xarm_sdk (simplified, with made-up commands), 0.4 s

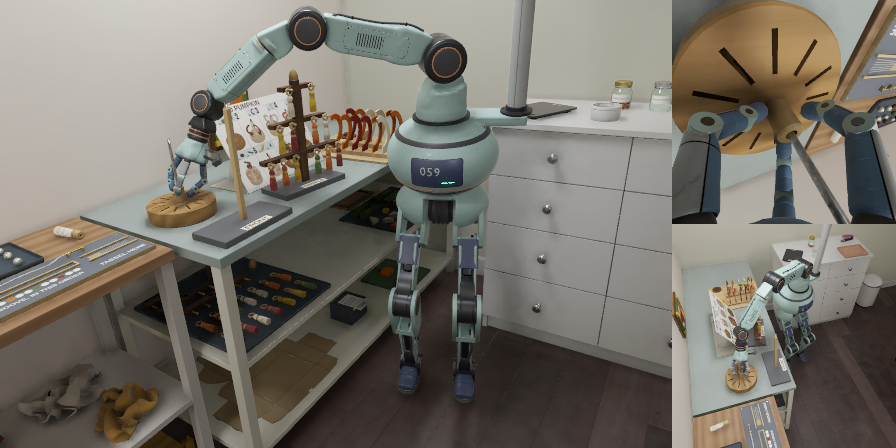R 287 -699 836, 37 -31 -88, 66 -58 48, 40, tips 0 -28 146, 25 14 146, -25 14 147. Base. Camera 1442 134 1283, -87 -28 -40, -28 96 -7
arm.set_servo_cartesian([287.1, -699.3, 836.1, 151.1, -0.2, 49.0])
arm.set_gripper_position(241)
arm.move_thumb(0.0, -27.6, 146.5)
arm.move_index(24.6, 14.1, 146.3)
arm.move_middle(-24.7, 14.1, 146.6)
base.move(0.0, 0.0, 0.0)

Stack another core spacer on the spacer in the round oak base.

arm.set_servo_cartesian([268.5, -683.2, 852.4, 151.1, -0.2, 49.0])
arm.set_gripper_position(246)
arm.move_thumb(0.0, -27.9, 146.5)
arm.move_index(24.8, 14.1, 146.3)
arm.move_middle(-24.8, 14.0, 146.5)
